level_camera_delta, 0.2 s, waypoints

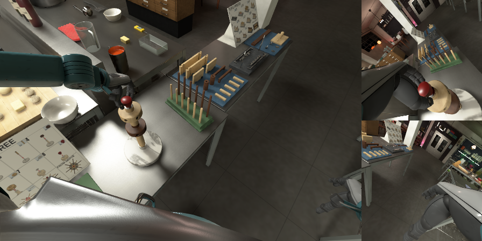R 449 573 131, -12 98 12, 71 0 70, 96, tips 15 -12 123, 21 106 124, 4 106 125. L -195 472 430, -1 100 -1, -35 -1 -94, 44, tips 15 -17 124, 21 -76 126, 4 -76 126. Base. Camera 855, 0 81 59, 100 0 0

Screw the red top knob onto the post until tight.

R500500500t500500500 L500499501501450500501t500500500m500500500 B500500500
